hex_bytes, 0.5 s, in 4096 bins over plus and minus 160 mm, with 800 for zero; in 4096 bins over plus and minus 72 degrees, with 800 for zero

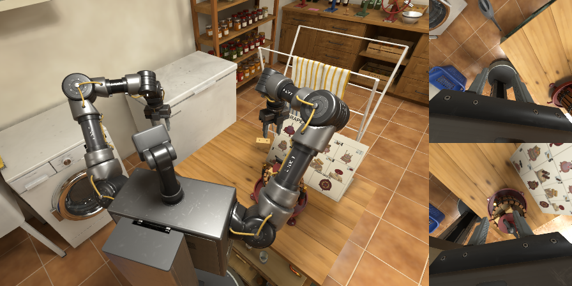R 200 681 784, 0 100 -1, 94 0 34, 52. L -298 724 908, 0 100 0, 100 0 -5, 52. Base. Camera 1825, -4 68 73, 100 6 0

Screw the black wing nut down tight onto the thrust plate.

87A7F67A680080080086180080080080080080086E800800800
